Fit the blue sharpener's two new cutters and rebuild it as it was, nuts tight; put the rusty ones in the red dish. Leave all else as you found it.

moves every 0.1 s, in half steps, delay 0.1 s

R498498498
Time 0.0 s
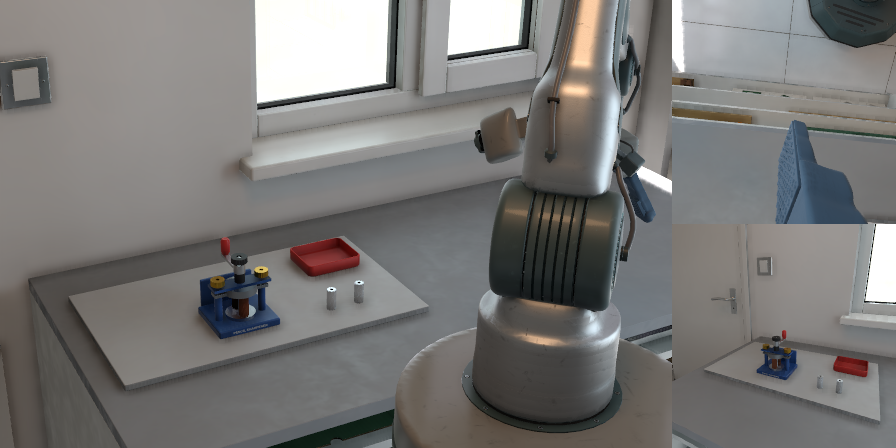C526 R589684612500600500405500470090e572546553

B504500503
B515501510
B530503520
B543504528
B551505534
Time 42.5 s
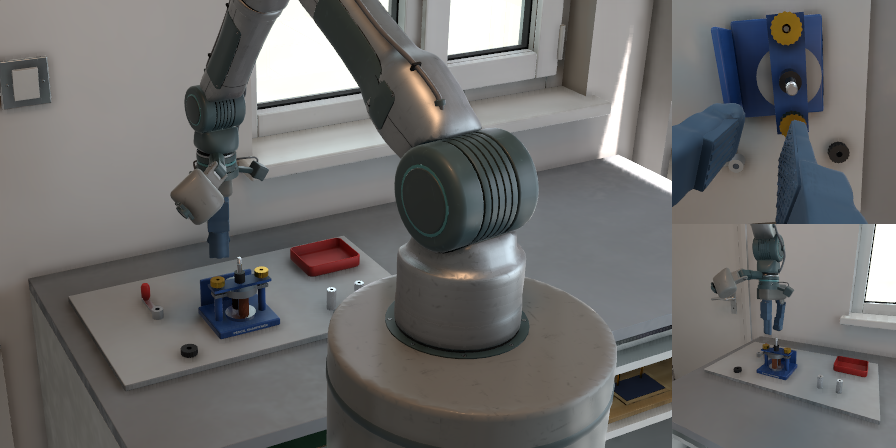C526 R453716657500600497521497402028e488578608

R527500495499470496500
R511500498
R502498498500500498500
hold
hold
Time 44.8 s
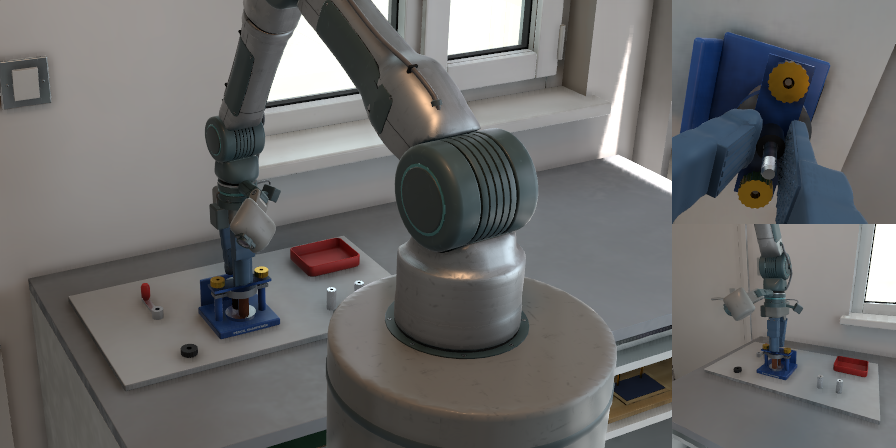C526 R460729657502600497546496411017e488586613

R502432498
R502432498
R500454498
R498480498
R491496494500504500500
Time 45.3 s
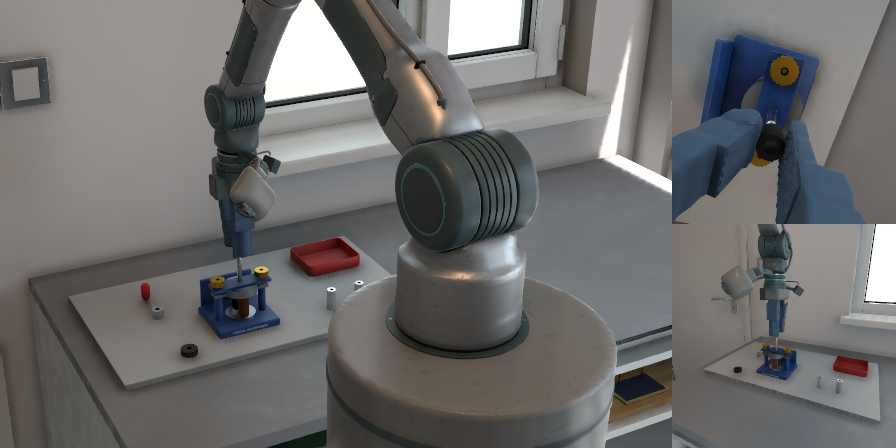C526 R460716657502600497546496411017e491576608

R480498490500510500500
R463498481500516500500
R450500474500520500500
R444512473500522502500
R444530473500524502500
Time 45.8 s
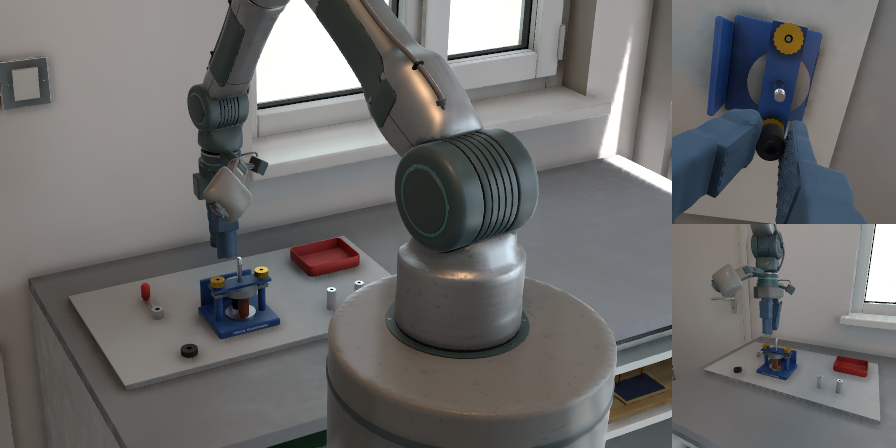C526 R452715654502600496536496407016e487577606

R444562475500524502500
R444590475502524500500
R444606475502522502500
R448606476502522502500
R459584480502518502500
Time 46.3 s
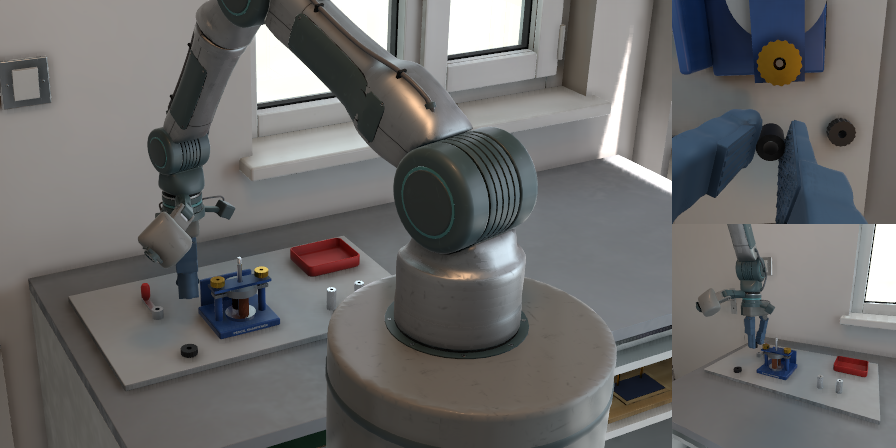C526 R437734647502600496515496401016e475592607

R472558484500512502500
R487530493500506502500
R498514498
R500502500
hold
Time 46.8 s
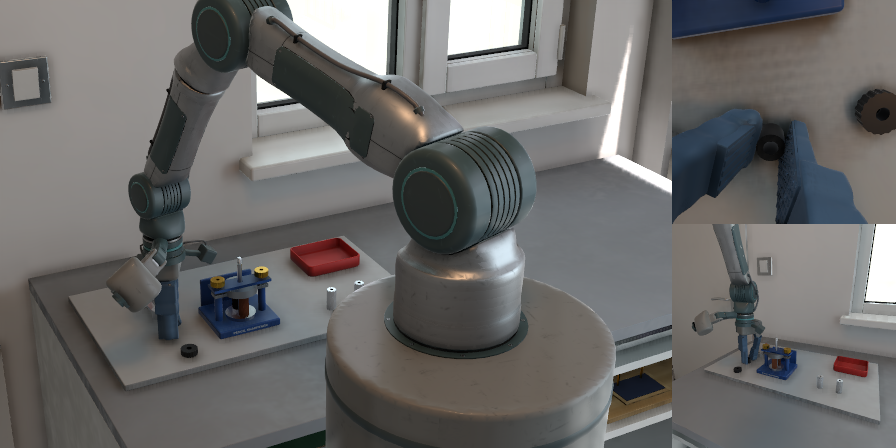C526 R430749644501600496505496400016e468605607

R502498498
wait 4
R504498499
hold
hold
R504498499500500500510
hold
hold
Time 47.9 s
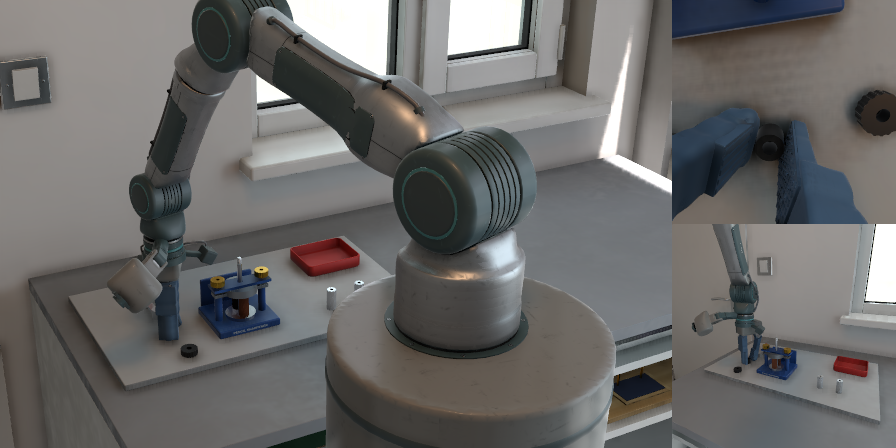C526 R430749644501600496505496400025e468605607

hold
R502486498
R501464496
R501434496
R503406496
R512398502500506502505
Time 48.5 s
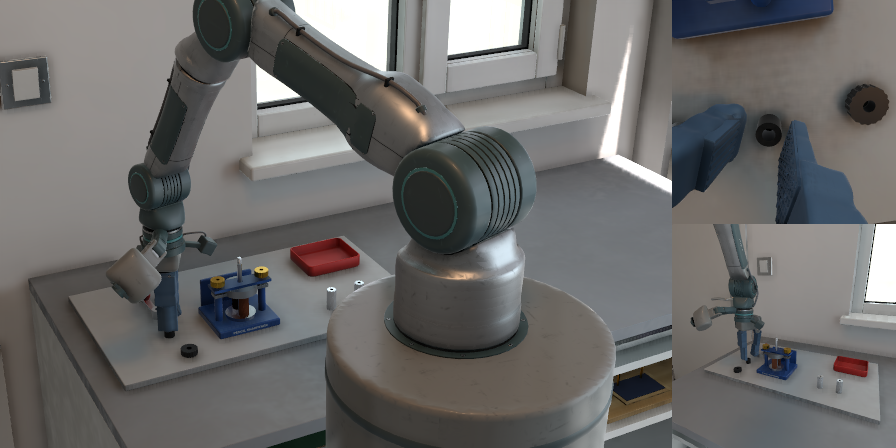C526 R430742644501600496505496400027e469599606

R529410508496518501500
R553438519490534500500
R576470529487548502500
R577490531487550502500
R563498522489542502500
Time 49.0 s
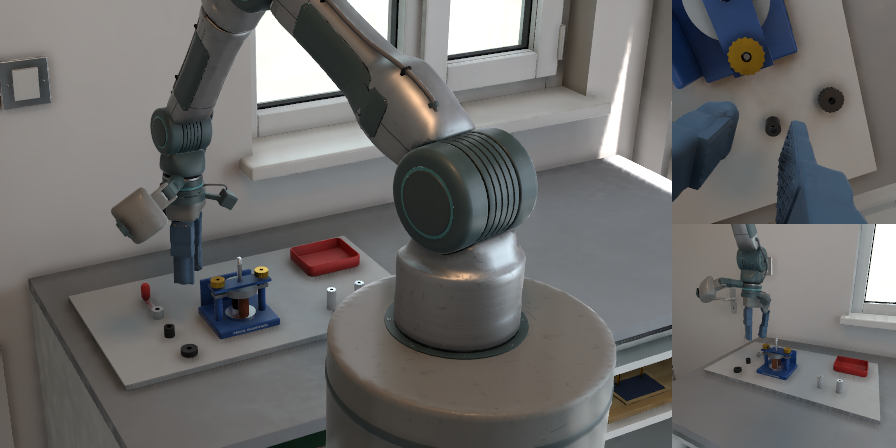C526 R440723647498600491482491402032e480584606

R536496513494526501500
R516498503
hold
hold
hold
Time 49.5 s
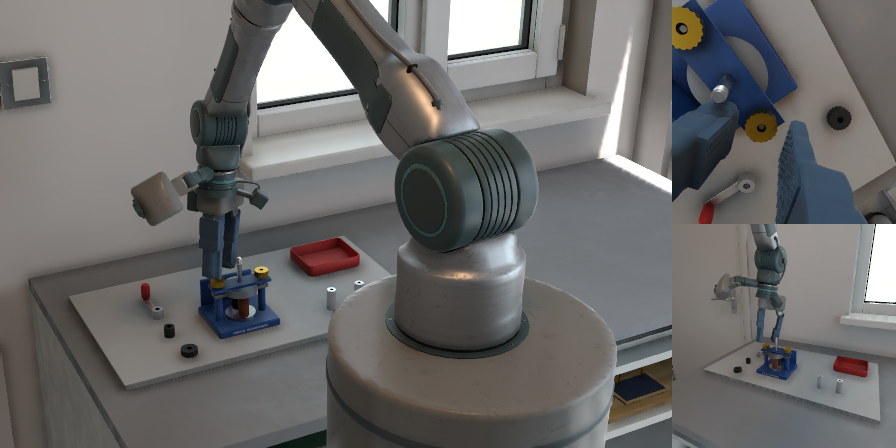C526 R448723651495599486463485408032e486584610

hold
R502518498
R502534498
R502530500
R503512505
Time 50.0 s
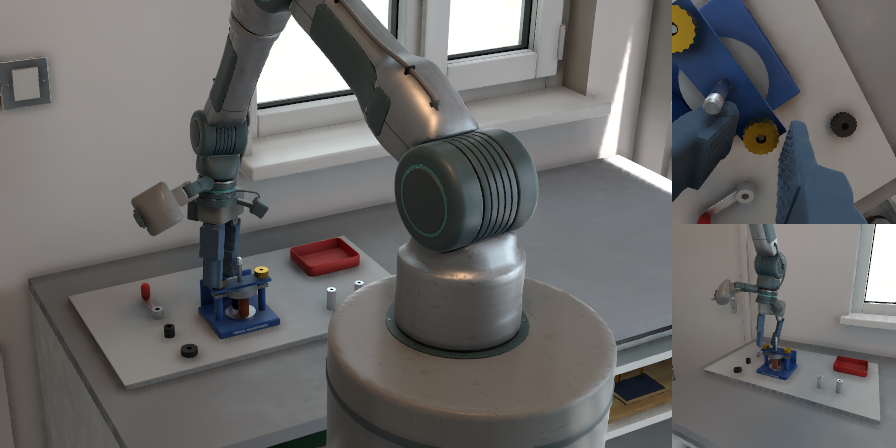C526 R449728651495599486463485408032e485587612

hold
hold
hold
R502498500500502500481
hold
hold
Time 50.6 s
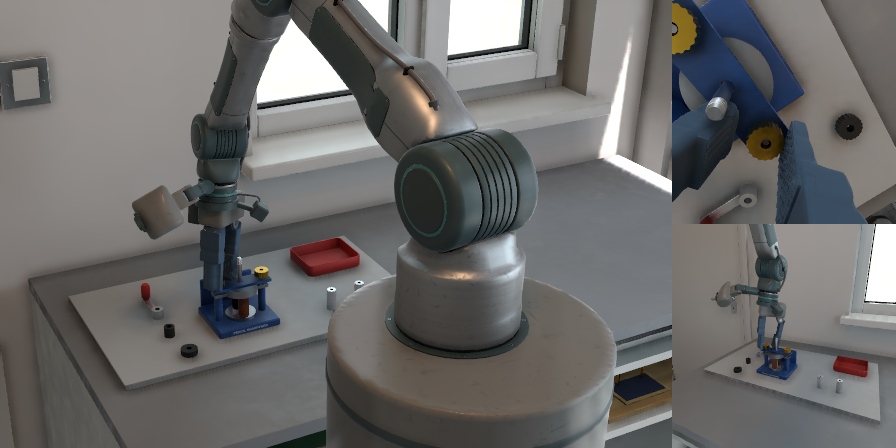C526 R449729651495599486462485409032e485588612

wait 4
R502498498
hold
hold
R507498497502450500500
R513498496502402500500
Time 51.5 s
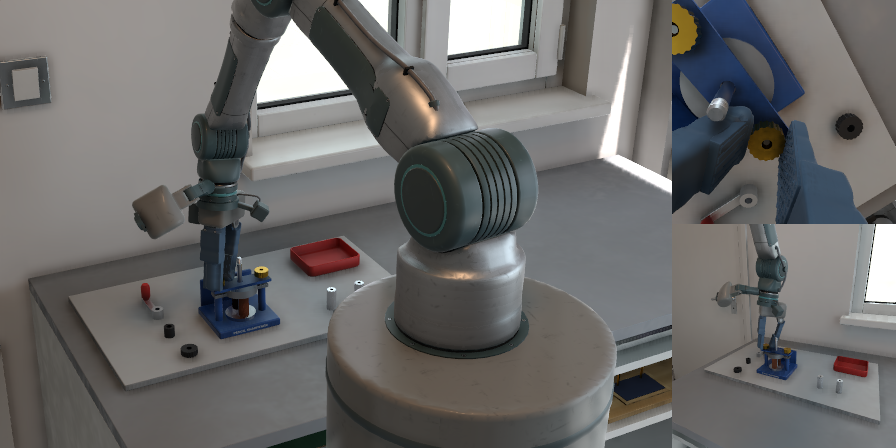C526 R449729652495599486462485409022e485588613

R516498499500382500500
R516498501498382498500
R513498505500380498500
R513498507500380498500
R511498508500382500500
